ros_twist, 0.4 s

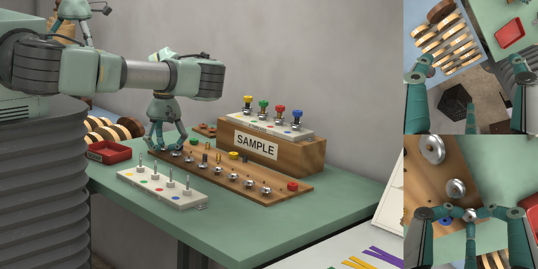R 499 -27 16, 0 0 -100, -57 82 0, 24, tips 0 -22 132, 17 10 132, -17 10 132. L 382 232 260, 0 0 -100, 0 -100 0, 142, tips 0 82 147, 71 -41 147, -71 -41 147. Base. Camera -494 -1268 559, 64 70 -30, 75 -66 4

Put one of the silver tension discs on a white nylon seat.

right_twist: {linear: {x: 0.001, y: 0.001, z: 0.021}, angular: {x: 0.00, y: 0.00, z: 0.00}}
right_gripper: {position: 0.009}
right_thumb: {thumb_x: 0.000, thumb_y: 0.006, thumb_z: -0.001}
right_index: {index_x: -0.005, index_y: -0.006, index_z: -0.002}
right_middle: {middle_x: 0.006, middle_y: -0.002, middle_z: -0.002}
left_twist: {linear: {x: 0.000, y: 0.000, z: 0.000}, angular: {x: 0.00, y: 0.00, z: 0.00}}
left_gripper: {position: 0.142}
left_thumb: {thumb_x: 0.000, thumb_y: 0.000, thumb_z: 0.000}
left_index: {index_x: 0.000, index_y: 0.000, index_z: 0.000}
left_middle: {middle_x: 0.000, middle_y: 0.000, middle_z: 0.000}
cmd_vel: {linear: {x: 0.000, y: 0.000}, angular: {z: 0.000}}
